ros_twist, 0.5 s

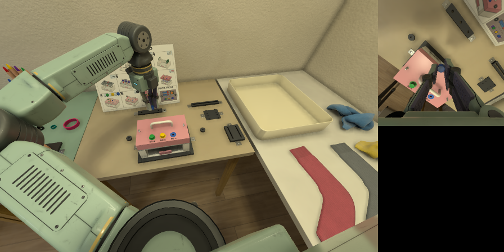R 713 -23 160, 1 1 -100, 60 -80 0, 15. Base. Camera 230 -25 547, 63 -21 -75, -31 -95 0

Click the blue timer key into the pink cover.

twist: {linear: {x: -0.207, y: -0.085, z: 0.042}, angular: {x: 0.00, y: 0.00, z: 0.00}}
gripper: {position: 0.000}
cmd_vel: {linear: {x: 0.000, y: 0.000}, angular: {z: 0.000}}
